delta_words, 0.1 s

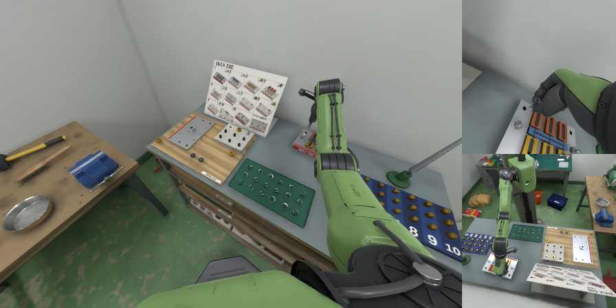R 389 464 599, 0 100 -1, 65 1 76, 1, tips 15 38 124, 24 54 125, 6 56 125, -10 42 56. Base. Camera 586, 0 77 64, 100 0 0

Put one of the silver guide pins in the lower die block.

R right 4 up 1 away 13 ccw 2 close 1t501517494i498493497m500492496r500500500 B500500500
